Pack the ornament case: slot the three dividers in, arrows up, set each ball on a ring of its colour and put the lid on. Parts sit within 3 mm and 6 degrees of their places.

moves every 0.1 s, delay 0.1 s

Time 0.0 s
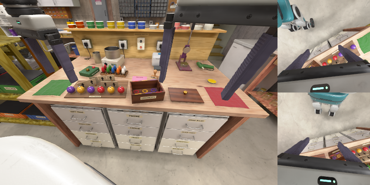C540 R530537299500600500412500547128e578483243 L429547329500600500412500547128e381497274

hold
B504500504
B515500513
B529501526
B542501538
L500501502 B552502546
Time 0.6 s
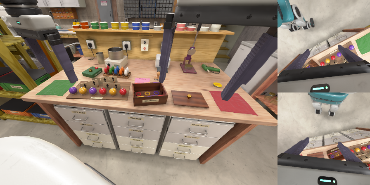C540 R530537299500600500412500547128e578483240 L429547329500600500412500547128e381497274

B558503551
R499500501 B560503554
L499501501 B558503552
B552502547
B542502538
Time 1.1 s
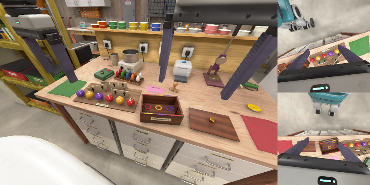C540 R529537299500600500412500547128e577483239 L428547329500600500412500547128e380497273

B529501528
B515500515
R500499497 L500499498
hold
hold
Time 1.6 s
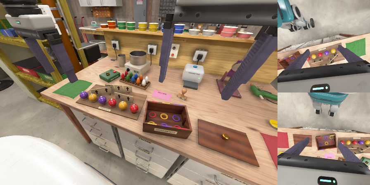C540 R530537299500600500411500547128e578483243 L429547329500600500412500547128e381497274

hold
hold
hold
hold
hold
R514500490 L498519501500507500460
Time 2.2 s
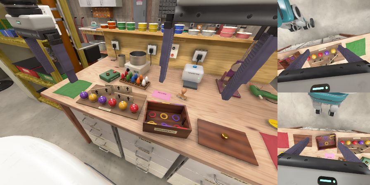C540 R530537299500600500412500547128e578483243 L429547329500600500412500547128e381497274

R529500479 L497538501500514500460
R537500472 L497549501500517500460
R540500470e535503467 L496553501500517500500e487529504
R542499469e533504464 L496556502500517500460e491522502
R542499468e532508465 L498554505500517501460
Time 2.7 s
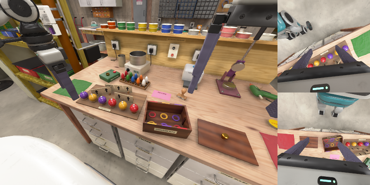C540 R547537286500600501411499547128e593484232 L427570330501600500427501568091e375510277

R542500468e530512465 L506548515500517500460
R541501470e527514466 L512541525501517500460
R533500477e520512472 L514525528501514501476
R525500482e513509480 L514509526501510501500
R520500485 L513503524500507500500e520580537
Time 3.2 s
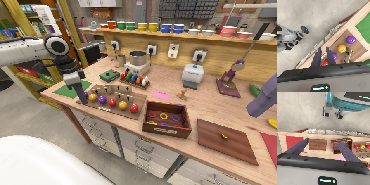C540 R567537271499600501411499547128e608490213 L431590340500600500450500587020e375527289

R520500485 L513502524500507500500e527561532
R522500484 L518499530501510500500e533537533
R525500482 L523498535500513500500e534517533
R522499484 L526497541501515501500e536501534
R517500488 L528497545501516501500e539496533
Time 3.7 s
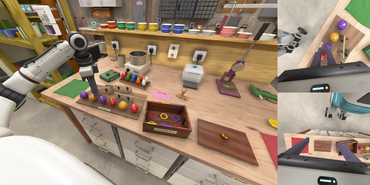C540 R579537262500600500412500547128e614496203 L441591357501600499468501595020e390555308

R510500492 L529498547501516500500e541492531
R504500497 L529500548501517500500e541484528
L527504545501517500500e536481521
L523508540502517499500e532482517
L517512530502514499500
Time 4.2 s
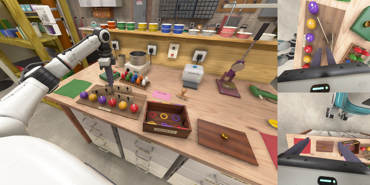C540 R583537259500600500411500547128e616498198 L457591381499600498500502600020e412549324

L509514518502509499500
L504512509501504499500
hold
L500501501501500500500
hold
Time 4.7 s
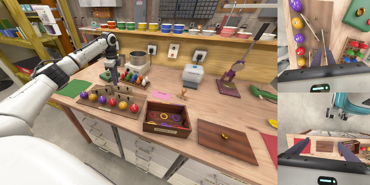C540 R583537259500600500412500547128e616498199 L461596388500600499512501599020e421547327

hold
hold
L500511502
L500520504
L500521503
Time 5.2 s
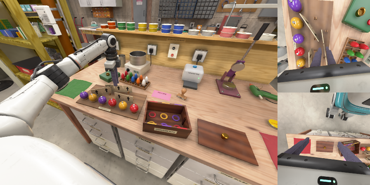C540 R583537259500600500412500547128e616498199 L461599388500600500512500599020e420548327

L500515501
L500507500
hold
L500500500
hold
L500500500500500500480
hold
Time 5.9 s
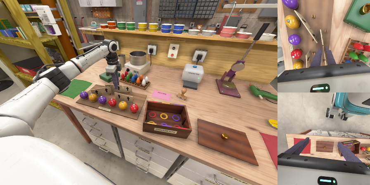C540 R583537259500600500412500547128e616498199 L461605389500600500512500599020e420551327

hold
hold
hold
hold
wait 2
L500489500
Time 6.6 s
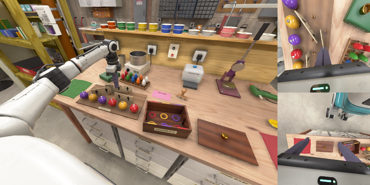C540 R583537259500600500412500547128e616498199 L461605389500600500512500599002e420550327

L500477500
L500465500
L502459498
L512461489
L524469478e500482501
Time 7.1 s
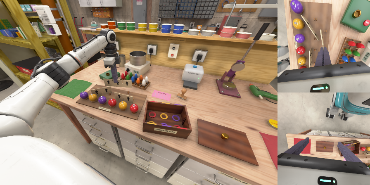C540 R583537259500600500412500547128e616498199 L461591389500600500512500599002e422545328

L534482469e497482500
Re500500499 L539493464e498485500
L541499462e502487500
L541500462e508491502
L542500462e513494503
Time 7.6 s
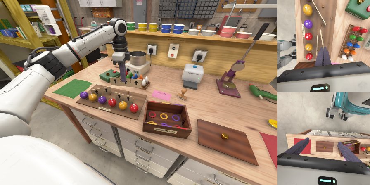C540 R583537259500600500412500547128e616498199 L479582372499600501512499599002e422537328

L542501462e515493503
L542500462e518493503
L541500462
L541500463
L541500463e528492502
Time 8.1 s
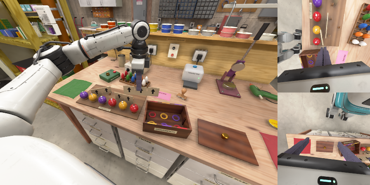C540 R583536259500600500412500547128e616498199 L501582352500600501512499599002e432533330

L541501462e529487500
L540500463e531490499
L536502467
L530504473
L521508481
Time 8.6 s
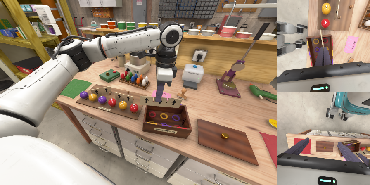C540 R583536259500600500411500547128e616498199 L523582332499600500512500599002e449529330

L512509489
R500500500 L505506496
L501502499
hold
hold
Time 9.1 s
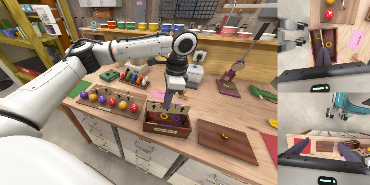C540 R583536259500600500412500547128e616498199 L529585326500600500512500599002e455531330

hold
L500504501
L500507501500501500500
L500507501500502500500
L501506501500503500500
L501506501500504500500
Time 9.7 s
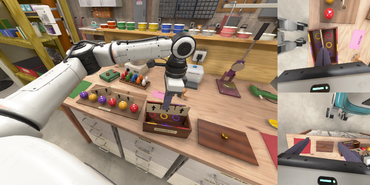C540 R583536259500600500412500547128e616498199 L529588327500600500514500599002e455532330

L500507500500504500500
L500512500
L500517500
L500520500
L500521500
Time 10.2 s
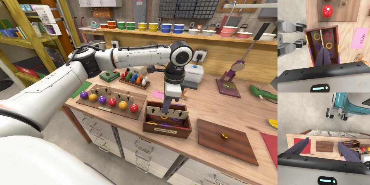C540 R583536259500600500412500547128e616498199 L529594327500600500518500598002e455535330

L499521500
L500518500
L500514500
L500509500
L500505500
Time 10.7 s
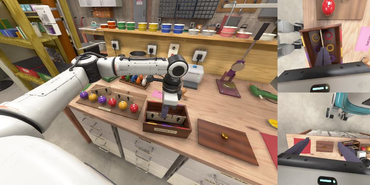C540 R583536259500600500412500547128e616498199 L529604327500600500518500598002e454540330

hold
hold
L500501500500500500514
hold
L500500500
hold
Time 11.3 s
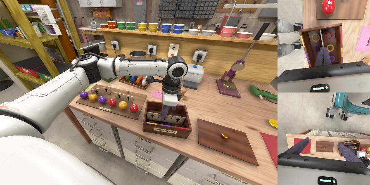C540 R583536259500600500412500547128e616498199 L529604327500600500518500598012e454541330

hold
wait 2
L500484500500501500504e500489501
L498468502e498480500
L487465510500501500500
L473473519500503500500
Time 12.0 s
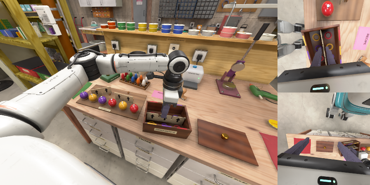C540 R583537259500600500412500547128e616498199 L529598327500600500519500598020e454537330

L464484525500503500500
L460493528500503500500
L459498529500504500500
L459501529500504500500
L459501529500503501500e466499495
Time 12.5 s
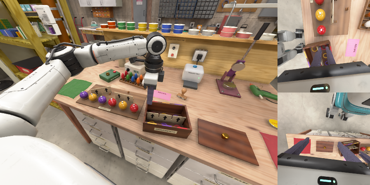C540 R583536259500600500411500547128e616498199 L510589340501600500524500597020e436534331

L459501530500503501500
L460502529500503500500
L461506528500503500500
L466509525500503501500
L473511519500503501500
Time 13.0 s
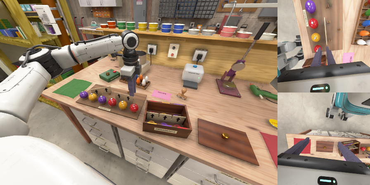C540 R583536259500600500411500547128e616498199 L488590356501600500530500595020e419535327

L483512512
L491512507501501500500
L497507503501501500500
hold
hold
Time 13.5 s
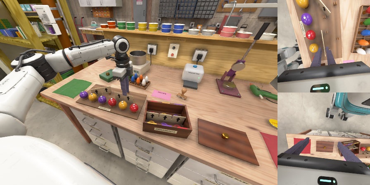C540 R583536259500600500412500547128e616498199 L480596362500600500534500594020e414538326

hold
hold
L500511501
L501520502e500504500
L500520501
L500514501
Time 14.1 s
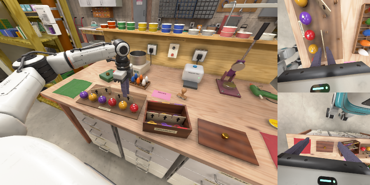C540 R583536259500600500411500547128e616498199 L480601363500600500534500594020e414539326

L500508500
L500502500
hold
hold
L500500500500500500480
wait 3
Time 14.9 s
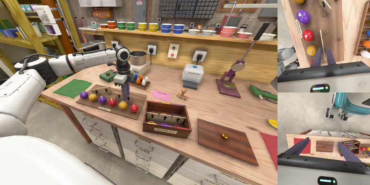C540 R583537259500600500412500547128e616498199 L480605363500600500534500594020e414541326

hold
hold
hold
hold
L500489500
L500477500
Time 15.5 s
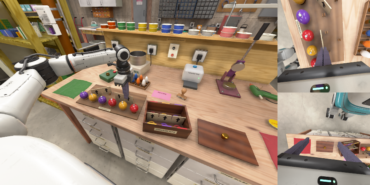C540 R583537259500600500412500547128e616498199 L480605363500600500534500594002e414541326

L500465500
L501460499500499500500
L507463496500492500500
L514472493500485501500
L521483489499482501500e517489505
